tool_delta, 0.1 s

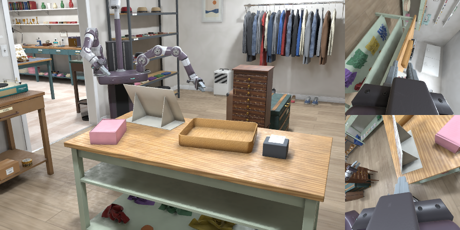R -476 406 2352, 70 69 -15, -53 37 -76, 0. L 246 609 2697, 34 27 -90, 8 -96 -26, 26. Base. Camera 1514, -1 30 96, 100 2 0

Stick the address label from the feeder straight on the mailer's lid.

R500501501500500500501 L500500501 B502558425
